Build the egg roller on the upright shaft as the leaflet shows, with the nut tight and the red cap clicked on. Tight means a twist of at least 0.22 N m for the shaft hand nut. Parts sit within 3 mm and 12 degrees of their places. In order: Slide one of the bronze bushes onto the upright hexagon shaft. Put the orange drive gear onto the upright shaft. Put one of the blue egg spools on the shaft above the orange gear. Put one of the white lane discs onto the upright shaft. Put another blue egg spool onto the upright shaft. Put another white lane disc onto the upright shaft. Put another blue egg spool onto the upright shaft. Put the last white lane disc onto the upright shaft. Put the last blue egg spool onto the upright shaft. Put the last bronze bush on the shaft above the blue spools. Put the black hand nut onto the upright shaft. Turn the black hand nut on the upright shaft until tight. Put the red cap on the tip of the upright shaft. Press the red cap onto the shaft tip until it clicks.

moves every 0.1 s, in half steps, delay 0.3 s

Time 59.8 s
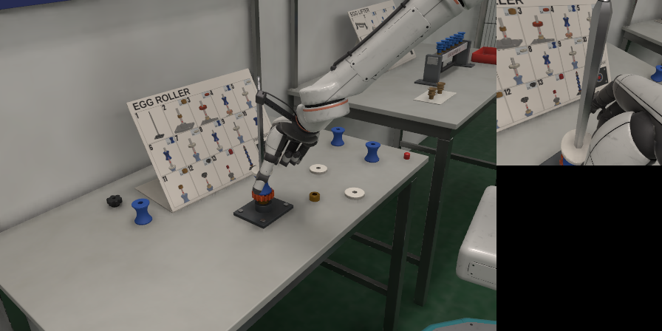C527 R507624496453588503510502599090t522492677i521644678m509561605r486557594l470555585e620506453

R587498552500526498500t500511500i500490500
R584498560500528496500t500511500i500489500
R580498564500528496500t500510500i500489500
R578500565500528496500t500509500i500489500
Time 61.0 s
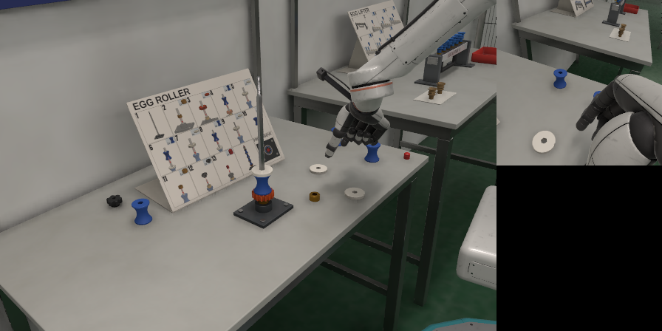C527 R560625532465590526563502578039t522524677i522607678m509561605r486557594l470555585e637502456

R578512561500532496500
R572514559502530496500
R563518550502526498500
R543520539502518498500
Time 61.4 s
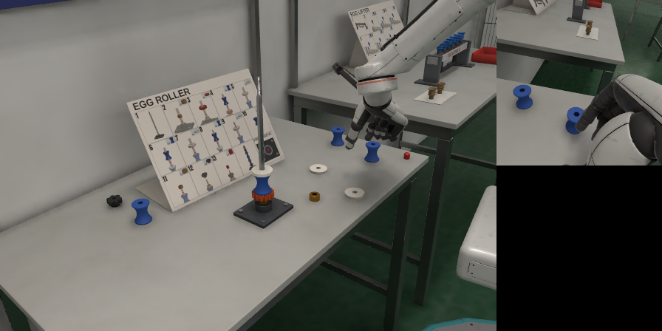C527 R575627544472590532577502564036t522526677i522606678m509561606r486557593l470555584e636502459

R526520530502510498500
R513512515
R506504504
hold
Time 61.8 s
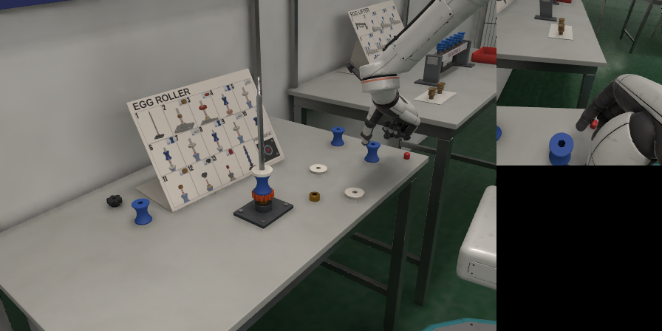C527 R591631557480591537589501546037t522526677i522606678m509561606r486557593l470555585e633504465

hold
R493522508500504500500
R487544513500506500500
R487548515500506500500
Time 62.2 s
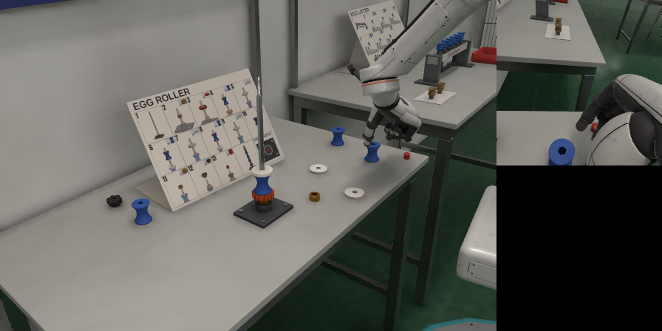C527 R593633559481591538590500544037t522526677i522606678m509561606r486557593l470555585e632504467

R491534511500504500500t500504500i500496500
R495520508t500509500i500491500
R498510504t500513500i500487500
R500504502t500502499i500497499
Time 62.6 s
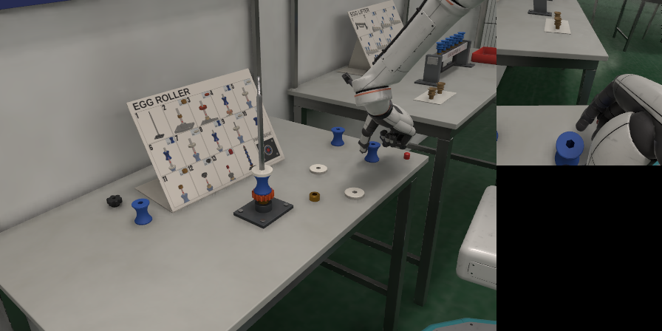C527 R591640561483591538591500541037t522526677i522606678m509561606r486557593l470555585e625507473

Rt500507498i500492498m500500497r500500498l500500498
R502500500t500503500i500495500m499500500r500500501l499500500
Rt499502501i499498501r500500501l500500501
R502500498t500501501i500498501
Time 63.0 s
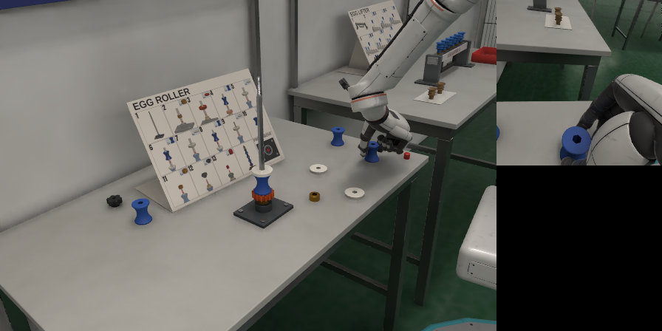C527 R590644563483591538591500541021t522537677i522596678m509561606r486557593l470555585e622509476

Rt500504500i500495500
Rt500505500i500493500m500501500
Rt500505500i500493500
Rt500503499i500495499
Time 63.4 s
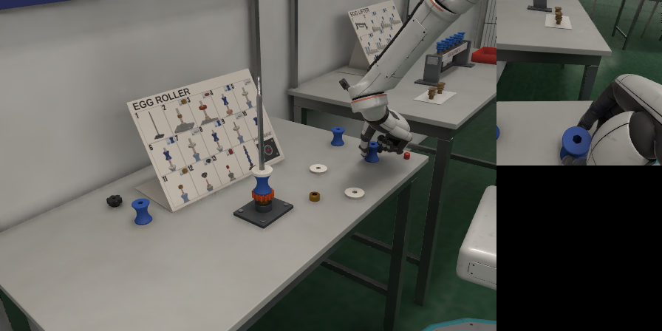C527 R590644563483591538591500541017t521539677i522593679m508561605r486557594l470555585e622509476

Rt501510497i502489496m500500497r500500497l500501497
Rt501518495i503483494m500499495r500500496l501500496
R496492496t502520494i503483494m500500495r500500496l501501496
R493482489t502521494i503482494m500500495r500500496l501501496
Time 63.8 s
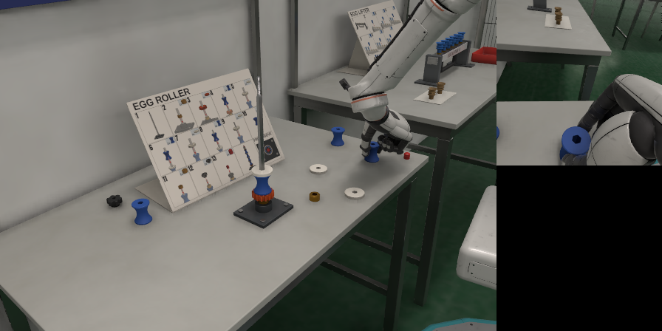C527 R590644563483591538591500541012t522542677i522588679m509562605r486557594l470555585e622509476

R483468479500494500500m500500496r500500496
R472456468500488500500t502519495m500500496r500500496l500501497
R463444457500482500500m500500496r499501496l500501497
R453436451500478500500m500500496r499501496l500501497
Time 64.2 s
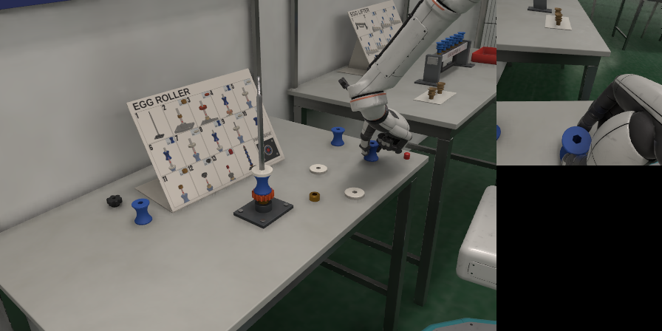C527 R589642562483591538591500541010t521543676i523586678m509562600r486557589l470557580e623509474

R452432447500476500500m500500496r500501496l500501497
R450432444498476500500m500500496r500501497l500501497
R448432444498476502500
R448434446500478502500m500501497r499502498
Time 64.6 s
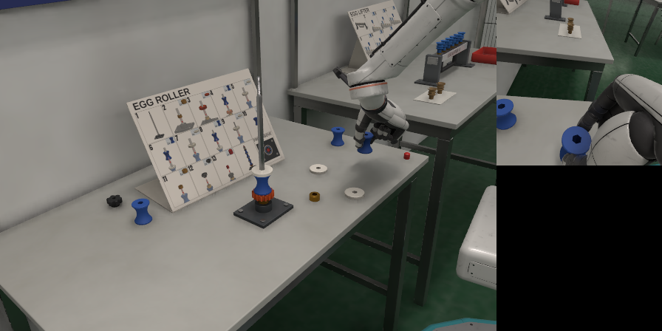C527 R581631553479591536586499552010t521543676i523586678m509562594r486558584l470558576e630504465

R450432446500478502500
R449432448498478500500
R447432448498478500500i502482494m500501500r500502499
R447432450498478502500
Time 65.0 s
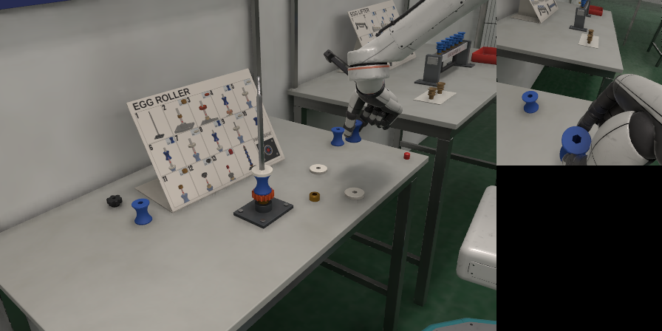C527 R569616540473591532575499566010t521543676i523586678m509563590r486559580l469559573e640501455

R447430450498480502500
R449432452498480500500
R447430452500480502500
R447432450500480502500
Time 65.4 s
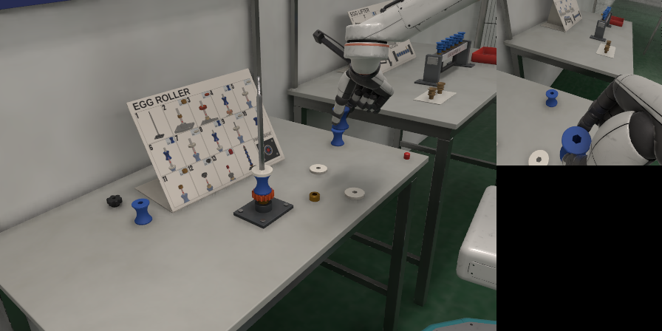C527 R557601528468591527564499577011t521543676i522586678m509564589r486561579l469559573e648501451

R447430448498480502500
R447430448498482502500
R449430450498482502500
R447430448500482500500
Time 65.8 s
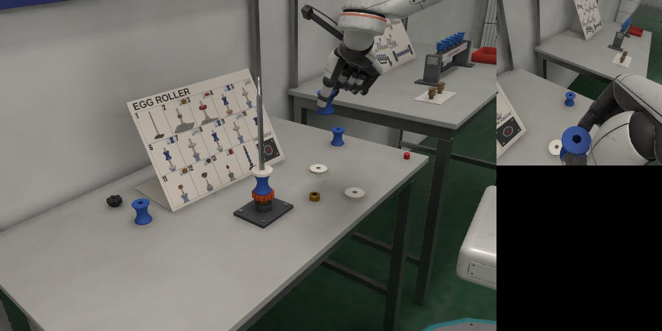C527 R546586517465591523552499585011t521543676i522586678m509564589r486561579l469559573e652501450

R449432448500484500500
R449432448498484502500
R453438455498484502500t503520494
R457444461500486502500
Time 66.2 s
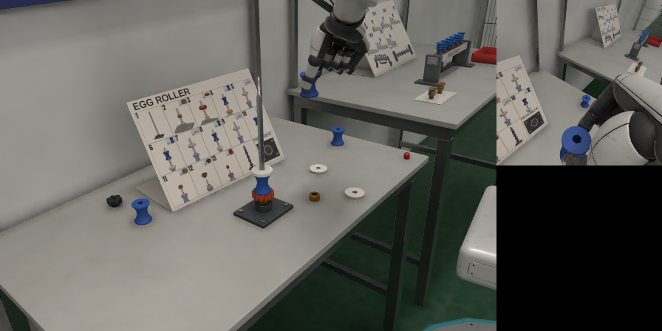C527 R534571505462591518540499591011t521543676i522586678m509564589r486561579l469559573e651501450

R466458472500492502500
R475470480
R487484491498498502500
R496494498
